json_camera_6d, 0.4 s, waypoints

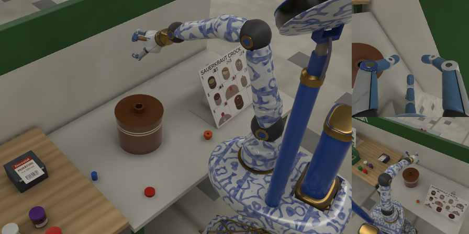R -149 -278 1633, -62 8 78, 37 -85 38, 55, tips 0 -36 146, 31 18 146, -31 18 147. Base. Camera 1381, 2 -72 -69
{"arm": {"position": [-0.149, -0.278, 1.633], "rotation": [-0.694, -0.523, -0.495, 0.366, -0.848, 0.383], "gripper": 0.055, "thumb": [0.000, -0.036, 0.146], "index": [0.031, 0.018, 0.146], "middle": [-0.031, 0.018, 0.147]}, "base": [0.000, 0.000, 0.000]}

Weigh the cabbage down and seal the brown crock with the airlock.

{"arm": {"position": [-0.151, -0.279, 1.635], "rotation": [-0.695, -0.523, -0.494, 0.365, -0.848, 0.385], "gripper": 0.055, "thumb": [0.000, -0.036, 0.146], "index": [0.031, 0.018, 0.147], "middle": [-0.031, 0.018, 0.147]}, "base": [-0.011, 0.001, 0.020]}
